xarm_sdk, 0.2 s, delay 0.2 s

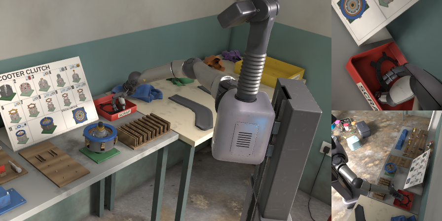R 523 -535 18, -9 6 -99, 86 -50 -11, 27, tips 12 18 105, 20 59 105, 5 58 105, -8 36 47. Base. Camera 282 1123 919, 1 -88 -47, -99 -6 10
arm.set_servo_cartesian([522.6, -535.3, 18.1, -173.5, -0.3, 59.6])
arm.set_gripper_position(287)
arm.move_thumb(12.4, 18.3, 105.0)
arm.move_index(19.5, 58.6, 105.3)
arm.move_middle(5.5, 57.6, 105.4)
arm.move_ring(-8.2, 36.1, 47.2)
base.move(0.0, 0.0, 0.0)

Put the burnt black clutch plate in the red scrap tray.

arm.set_servo_cartesian([522.0, -535.3, 16.2, -173.2, -0.2, 59.6])
arm.set_gripper_position(351)
arm.move_thumb(12.3, 15.9, 104.0)
arm.move_index(19.5, 62.1, 105.2)
arm.move_middle(5.5, 61.7, 105.4)
arm.move_ring(-8.2, 35.7, 47.2)
base.move(-0.1, 0.1, 0.0)
